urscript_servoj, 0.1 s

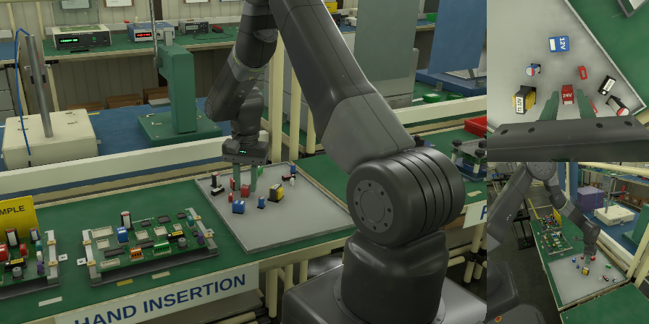R joints 2 57 80 0 43 -135, 601 -82 32, 0 1 -100, 73 68 0, 32. Torso joints 497. Camera -296 487 588, 77 -48 -42, -53 -85 -1
servoj([0.0338, 0.9928, 1.3953, 0.0074, 0.7552, -2.3578])
rq_move(182)
set_torso([0.497])

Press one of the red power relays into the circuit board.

servoj([0.0333, 0.9979, 1.3947, 0.0073, 0.7503, -2.3573])
